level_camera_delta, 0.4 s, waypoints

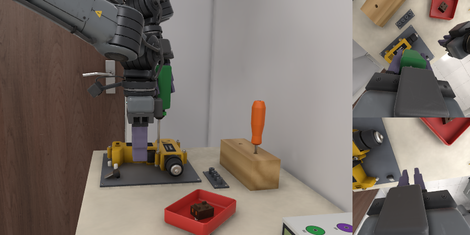R -72 207 663, 0 100 0, 18 0 -98, 18. L -34 91 814, 25 95 -21, -64 -1 -77, 46. Base. Camera 297, 0 19 98, 100 -2 0

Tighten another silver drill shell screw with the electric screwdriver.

R500500500 L500508500500501500491 B500500500
